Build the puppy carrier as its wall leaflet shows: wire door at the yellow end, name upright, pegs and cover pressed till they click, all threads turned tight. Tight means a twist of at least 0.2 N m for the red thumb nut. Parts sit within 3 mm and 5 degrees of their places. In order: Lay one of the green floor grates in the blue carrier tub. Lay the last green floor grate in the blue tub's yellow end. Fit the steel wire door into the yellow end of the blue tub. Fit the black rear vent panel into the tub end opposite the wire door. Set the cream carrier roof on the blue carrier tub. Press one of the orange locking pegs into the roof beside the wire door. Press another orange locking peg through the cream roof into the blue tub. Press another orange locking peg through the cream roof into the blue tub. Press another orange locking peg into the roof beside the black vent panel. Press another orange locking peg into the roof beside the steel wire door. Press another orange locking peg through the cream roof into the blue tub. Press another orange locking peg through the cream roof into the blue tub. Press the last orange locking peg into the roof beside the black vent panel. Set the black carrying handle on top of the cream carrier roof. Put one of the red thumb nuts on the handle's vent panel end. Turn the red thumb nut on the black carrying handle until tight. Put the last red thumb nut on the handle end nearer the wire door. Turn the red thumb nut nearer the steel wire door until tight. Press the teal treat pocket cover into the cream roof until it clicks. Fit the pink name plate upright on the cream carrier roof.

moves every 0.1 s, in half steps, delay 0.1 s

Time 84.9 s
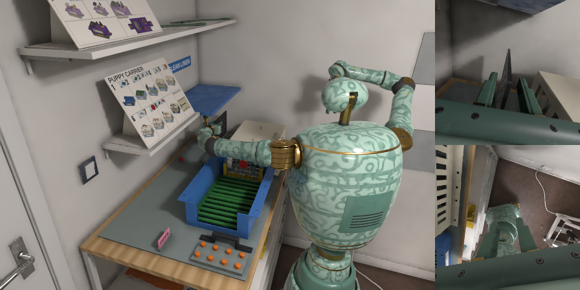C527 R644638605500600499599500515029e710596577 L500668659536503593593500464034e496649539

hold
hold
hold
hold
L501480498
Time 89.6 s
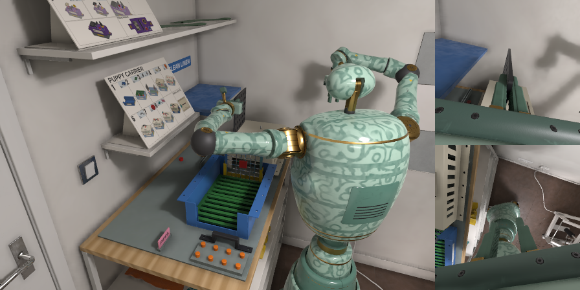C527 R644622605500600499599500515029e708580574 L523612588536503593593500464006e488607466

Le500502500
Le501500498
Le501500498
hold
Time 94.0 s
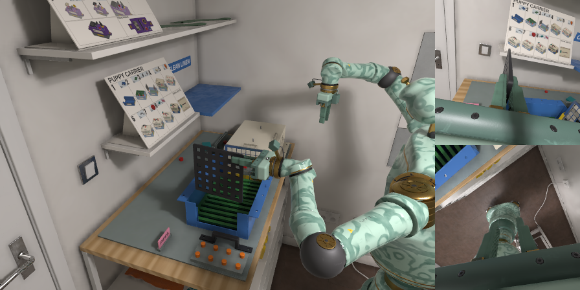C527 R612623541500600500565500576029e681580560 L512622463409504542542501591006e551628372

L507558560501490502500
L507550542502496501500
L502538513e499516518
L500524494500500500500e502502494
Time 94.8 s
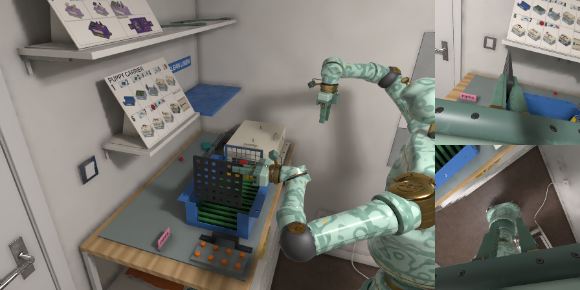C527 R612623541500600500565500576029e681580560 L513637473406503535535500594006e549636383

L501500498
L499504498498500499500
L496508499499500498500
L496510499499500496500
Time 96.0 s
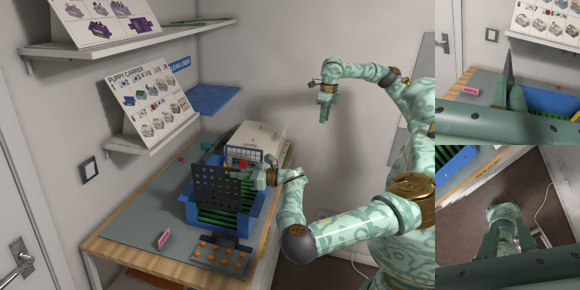C527 R612623541500600500565500576029e681580560 L511642473407510535535500594006e549637382

L502510499
L501510498501500502500
L501508498502500507500
L502508499504500509500
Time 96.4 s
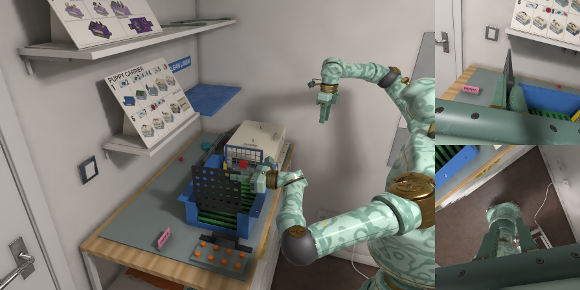C527 R612623541500600500565500576029e681580560 L511645472407508535535500594006e549638382

L503506497
L500500492
L499498489
L499500489
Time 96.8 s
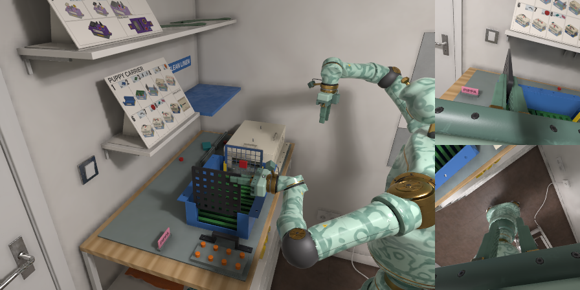C527 R612623541500600499565500576029e681580560 L511646472406505535535500594006e550639380

L500504492
L501508496
L501510498
L501510498
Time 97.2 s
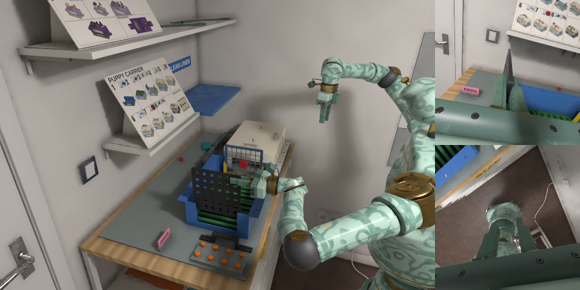C527 R612623541500600499565500576029e681580560 L511647471406505535535499594006e550640380

L502510499e499498504
L502510501
L501510502
L503510503
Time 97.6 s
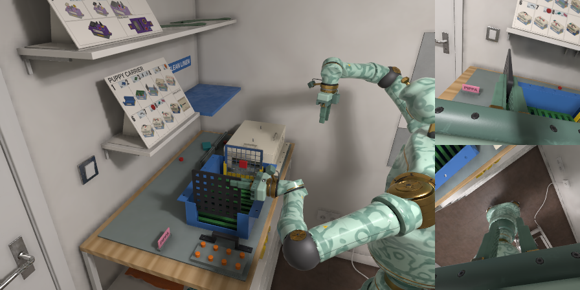C527 R612623541500600500565500576029e681580560 L511650471406505535535500594006e550640381

L503504503499500502500
hold
L502498501
hold
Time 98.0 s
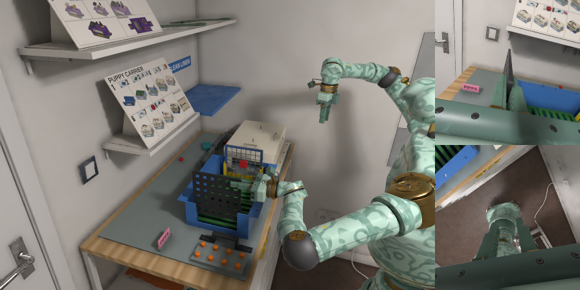C527 R612623541500600500565500576029e681580560 L511651471406505535535500594006e550640381

hold
L502514501
L502534501
L502548501
L500554500
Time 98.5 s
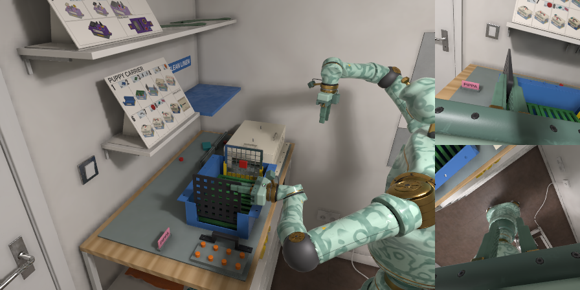C527 R612623541500600500565500576029e681580560 L512658472406504535535500594006e551644382

L502550501e504516507
L502542501e502512507
L502530501e503512505
L502522499e501508502
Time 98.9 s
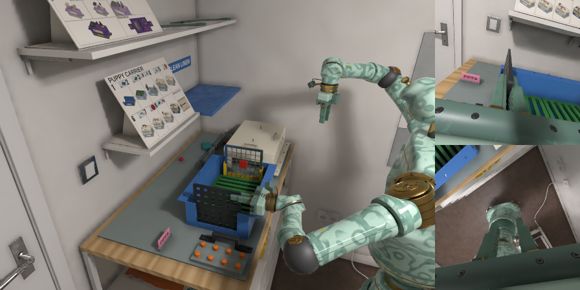C527 R612623541500600500565500576029e681580560 L512667472406504535535500594006e552647383

L502512499
hold
L500506500
hold
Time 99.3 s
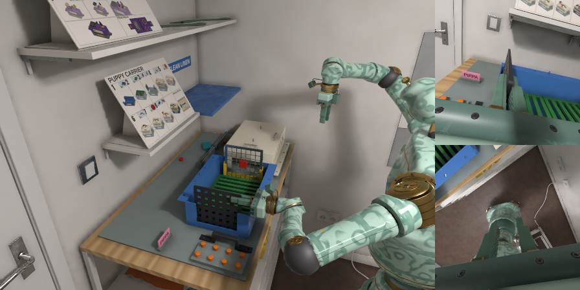C527 R612623541500600500565500576029e681580560 L512668472406504535535500594006e552647383

L500500500500500500500
hold
hold
hold
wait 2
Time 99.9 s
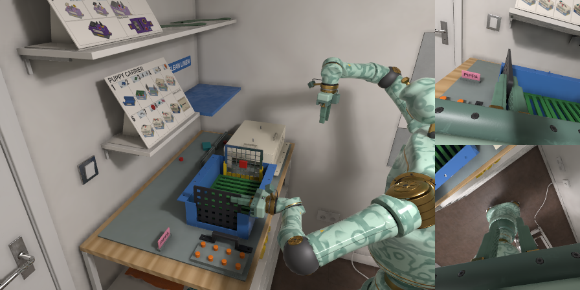C527 R612623541500600500565500576029e681580560 L512668472406504535535500594006e552647383

hold
hold
hold
L500500500500500500529
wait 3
L502490499
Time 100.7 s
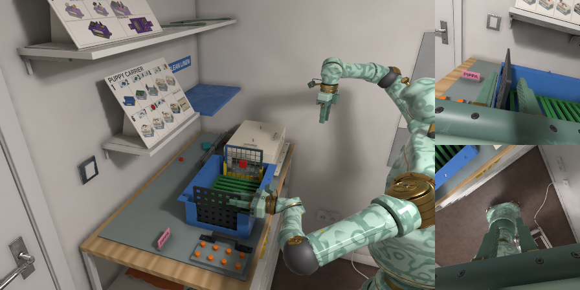C527 R612623541500600500565500576029e681580560 L512668472406504535535500594035e552647383

L507470496
L510440495
L511408497501500498500e493466490
L509388496e490456493
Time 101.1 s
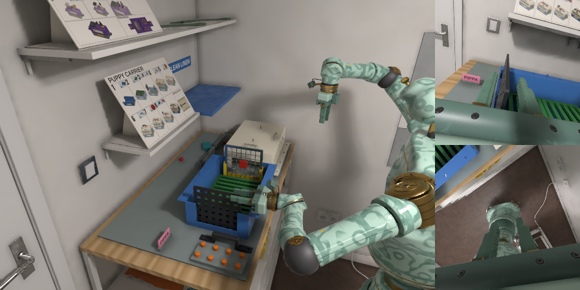C527 R612623541500600500565500576029e681580560 L513659471406505535535500594035e551643381

L505388497e490456499
L502402499e491464502
L500426500e495476503
L500456500e497484503
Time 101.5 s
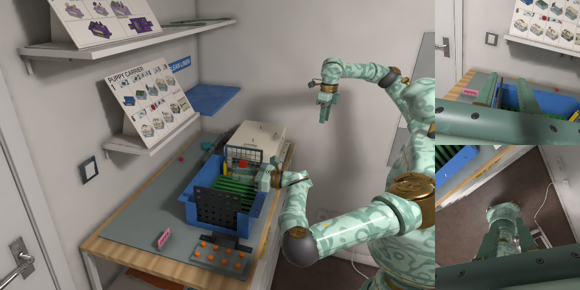C527 R612623541500600500565500576029e681580560 L514637471406505535535500594035e549635381

hold
L500496500
hold
hold
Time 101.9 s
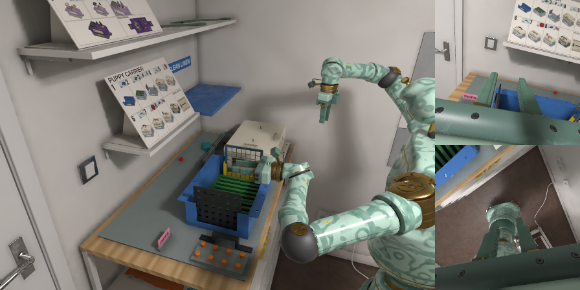C527 R612623541500600500565500576029e681580560 L514633471406505535535500594035e549634381

R502496499 L502496499e504514501
R502482499e503484497 L504482499e515544504
R502466499e504466493 L504466499e528564510
R503454497e503456490 L503454497e540568520
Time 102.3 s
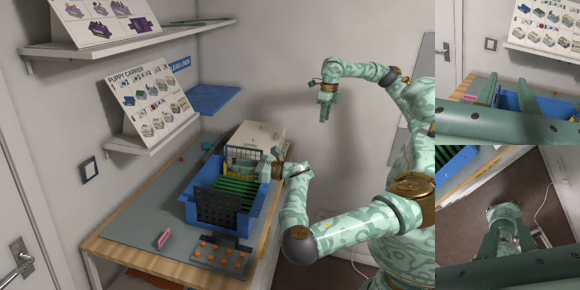C527 R612620541500600499565500576029e681576559 L514630471407505535535500594035e552642382

R501450498e503452490 L501452496e549568531
R500454500e503454490 L499458498e557566542
R499464502e502460494 L498468499e566566551
R499482502e501474498 L499484502500498500500e575568557
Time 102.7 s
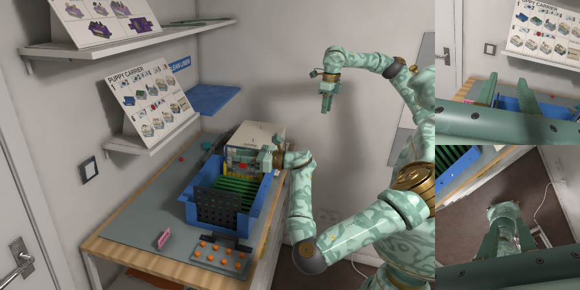C527 R612610541500600499565500576029e682567557 L514620471407505535535500593035e564656390

L500498500e557554546
Le527528522
R498498499
hold
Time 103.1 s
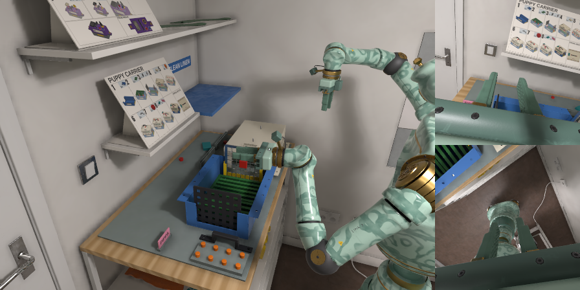C527 R612609541500600499565500576029e681565557 L514619471406505535535500594035e571663396

hold
hold
L502500501 B503499500
B505498501
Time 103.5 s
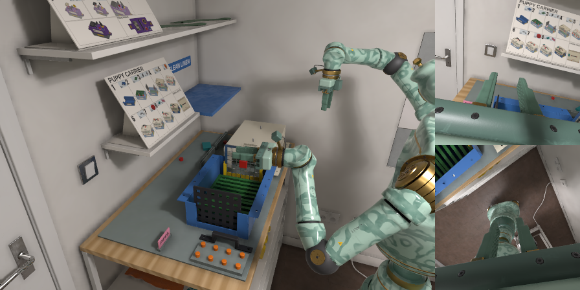C527 R612609541500600500565500576029e681565557 L514619471406504535535500594035e571663396

B508497501
B510496501
B513494501
B515493502
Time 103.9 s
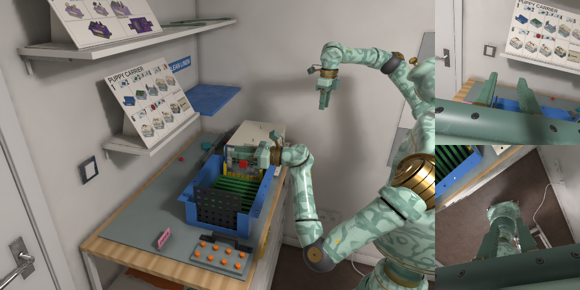C527 R609608544500600500564500576029e678565561 L512619474406504534534500594035e569663400

B517493502
B519493502
B521492502
B523490503
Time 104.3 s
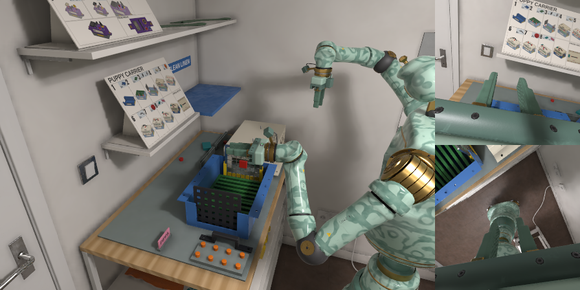C527 R604608551500600500564500577029e673565569 L507619480406504534534500594035e565663407

B524489503
R501500502 B526489503
B527489503
B528489503
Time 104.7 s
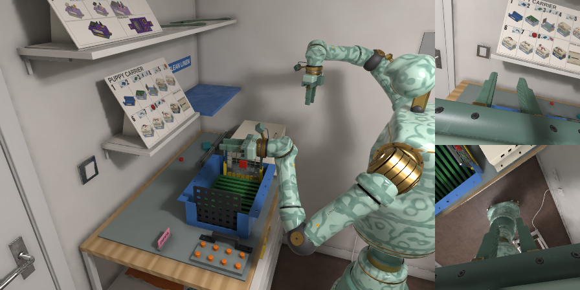C527 R598609561500600500563500577029e666565580 L501619489406504533533500594035e559663417

B528489503
B529488503
B529488503
B529488503
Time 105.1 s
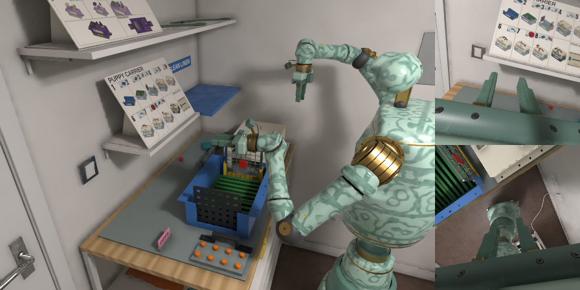C527 R590609572500600500563500578029e658565592 L494619499405504532532500595035e553663428

B529488503
B529488504
B528488504
B527489503
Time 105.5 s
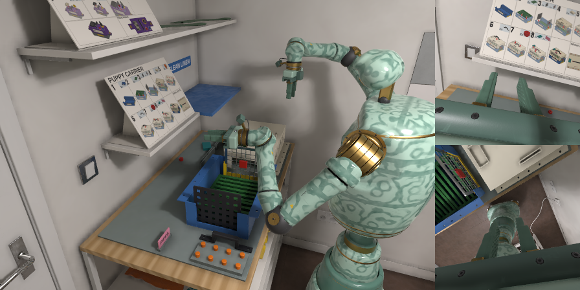C527 R581609583500600500562500579029e650565603 L487619510405504531531500595035e546663438

B526490502
B524490503
B523490503
B522491502
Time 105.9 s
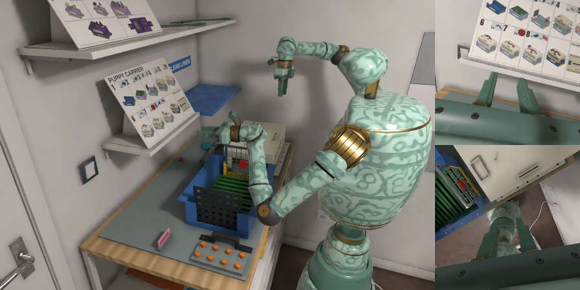C527 R574609593500600500561500579029e642565613 L480619518405504530530500595035e540663448

B520492502
B518493502
B515494502
B513494502
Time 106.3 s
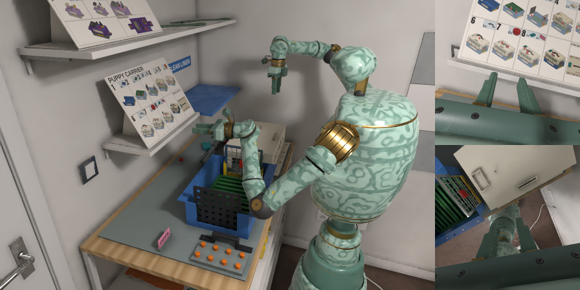C527 R569609601500600499561500580029e637565621 L475619525405504530530500596035e536663454

B511495501
B508497501
B506498501
hold
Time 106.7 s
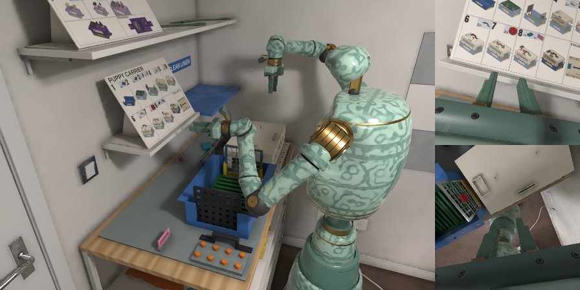C527 R566609605500600499560500580029e634565624 L472619529404504529529500596035e534663457

hold
hold
hold
hold
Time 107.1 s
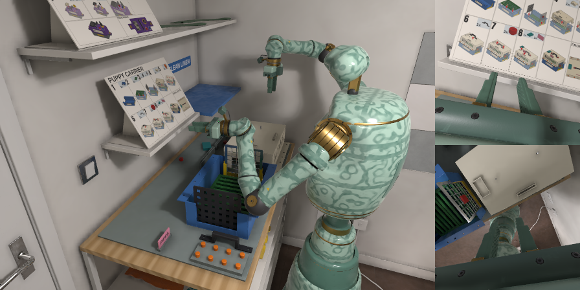C527 R566608604500600500560500580029e634565624 L472619529404504529529500596035e534663458

hold
R500500500500502500500
R500500500500506500500
R497502503499512502500
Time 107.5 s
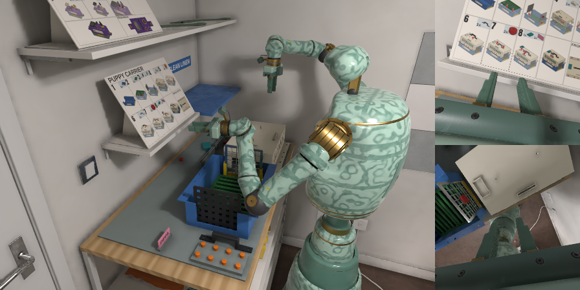C527 R565609605500600500561500579029e634565624 L472619529404504529529500596035e534663458

R494504505498520501500
R491506508496528501500
R489508509496534501500
R488510511496542501500e493522510
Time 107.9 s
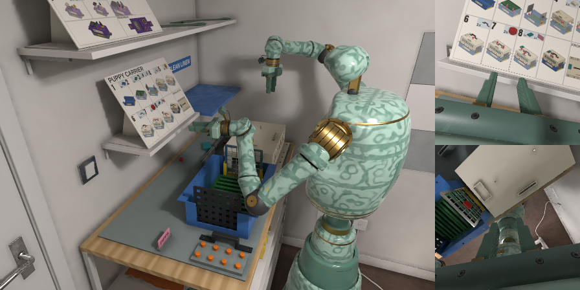C527 R564610606499600498574502567029e633567625 L472619529404504529529500596035e534663458

R488510513495548503500e490524512
R485514516493556502500e494526513
R484516518494562500500e492528512
R484518520492568500500
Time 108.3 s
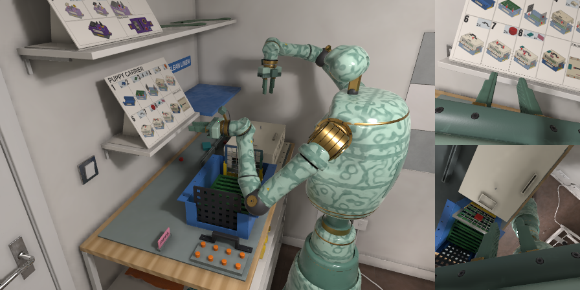C527 R561613609497600494594505534029e632573628 L472619529404504529529500596035e534663458

R483520522490574499500
R484524527490578497500e494534513
R485528529488582497500e494540515
R485530531487586494500e494540513
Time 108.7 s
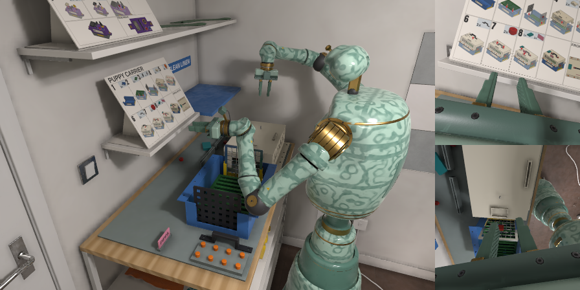C527 R557618615494599490597504477029e630580631 L472619529404504529529500596035e534663458

R486532533488590492500e495538511
R488534534486594492500e499540512
R490538535486596490500e503542511
R493540538485596487500e499542510
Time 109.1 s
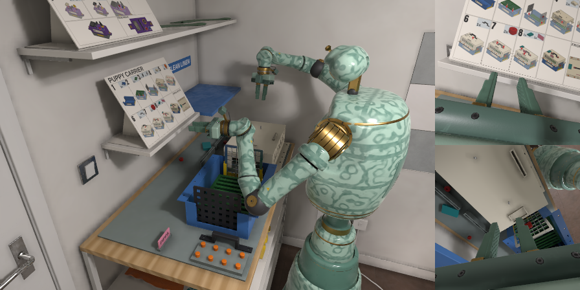C527 R554625622491598485560493420029e629589633 L472619529404504529529500596035e534663458

R495542538483598487500e501542511
R500544537486598485500e505540510 Le501498498
R503548538484598483500e508544509
R505548539484596483500e504540507
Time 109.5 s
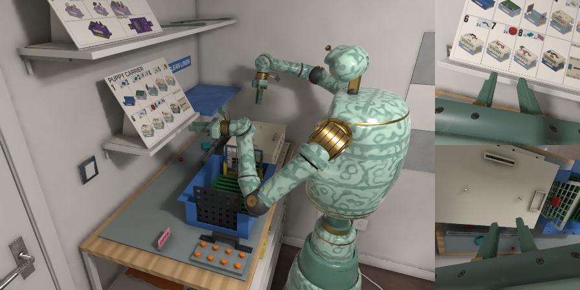C527 R553635630489598481489480403029e630598635 L472619529404504529529500596035e534663458

R507548540485594481500e505538506
R510548536487590482500e505534506
R513548535487586480500e510536503
R513544533489580480500e506534502
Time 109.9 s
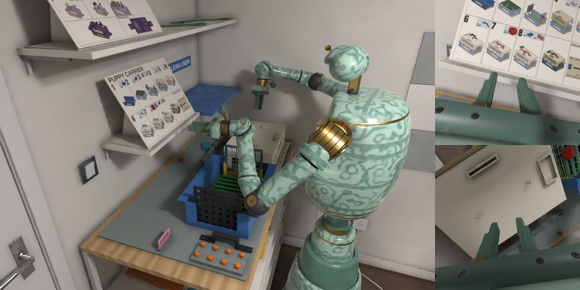C527 R555646639489597478427477436029e631606636 L472619529404504529529500596035e534663458

R514544529489576482500
R517542528490572483500
R517538526492564483500
R517536522492556485500
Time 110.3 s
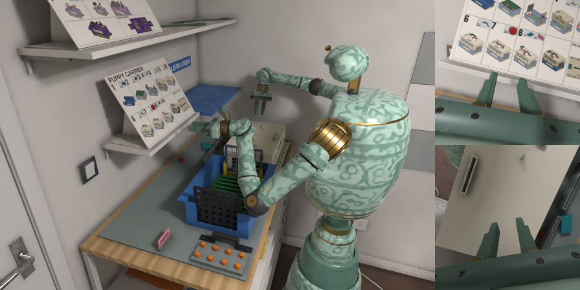C527 R558656645489597477402486487029e633612636 L472619529404504529529500596035e534663458

R515530519494550486500
R514526515495544488500
R513522512495536490500
R512516510496526493500
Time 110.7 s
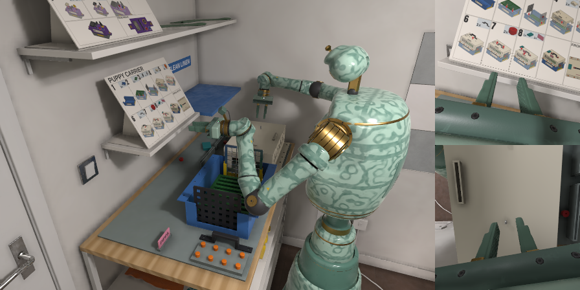C527 R562663649490597476403496524029e635616637 L472619529404504529529500596035e534663458

R508512507498518493500
R503506503499512496500
hold
hold
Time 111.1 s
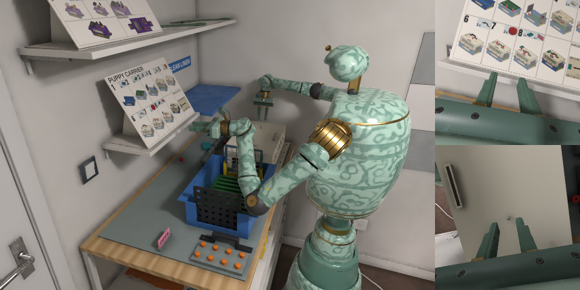C527 R563665651491597476407500536029e635617637 L472619529404504529529500596035e534663458

hold
Le491488489
L502498501e470462468
L501496498e455440454
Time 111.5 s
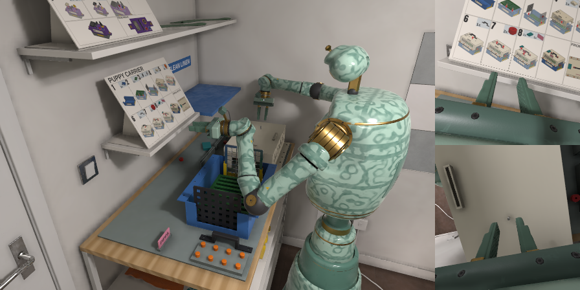C527 R563665651491597476407500536029e635617636 L472619529404504529529500596035e531659455

R502500499 Le453432453
L500498500e456428458
L500498500e462426466
R500498500 L500498500500500500500e467426470
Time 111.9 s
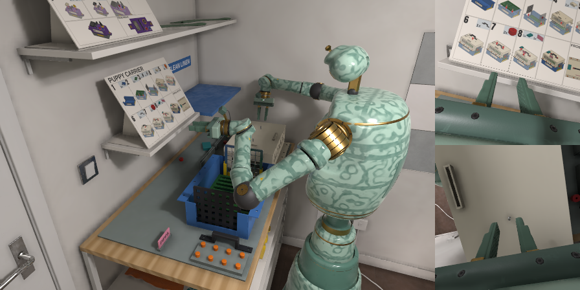C527 R563665651491597476407500536029e635617637 L472619529404504529529500596035e521644446

L501498498e472428475
Le476430481
L500498500500502500500e480428484
Le483430487
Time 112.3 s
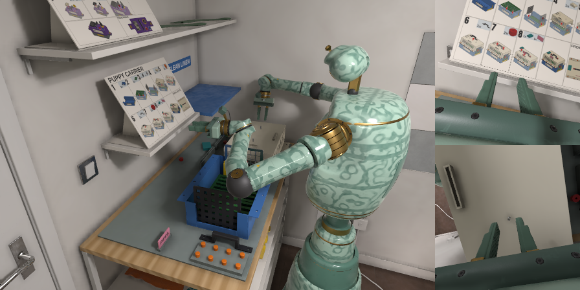C527 R563665651491597476407500536029e635617637 L472619529404504529529500596035e516629442

L502498501e487436496
Le488438497
Le494456500
hold
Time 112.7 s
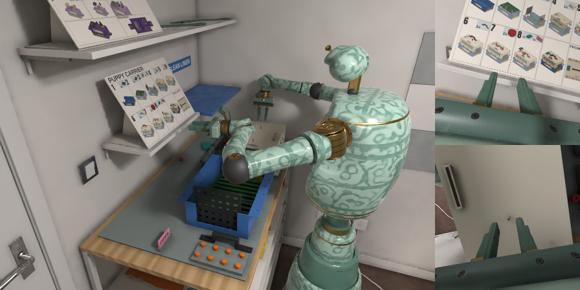C527 R563665651491597476407500536029e635617636 L472619529404504529529500596035e514616441

hold
hold
L503500503
L515508519493508496500
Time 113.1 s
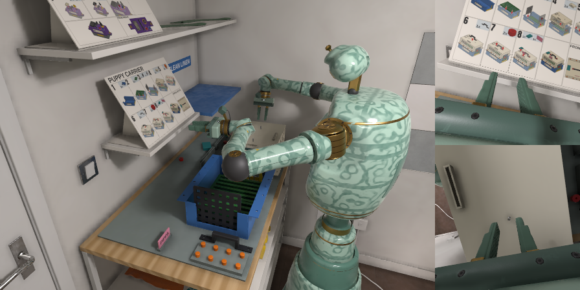C527 R563665651491597476407500536029e635617636 L472619529405505529529500596035e514616441

L531520538484518491500
L552532565475530486500e492488527
L569542585467538484500e488480540
L575548593462542481500
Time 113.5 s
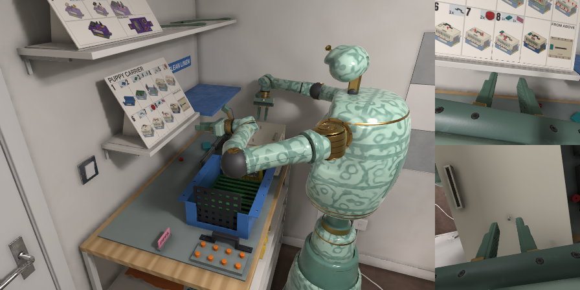C527 R563665651491597476407500536029e635617637 L483626542413520546549513586035e512614447

L577550593462542481500
L578550589462542481500e492480564
L580550590462544481497e493474567
L579548588462544479500
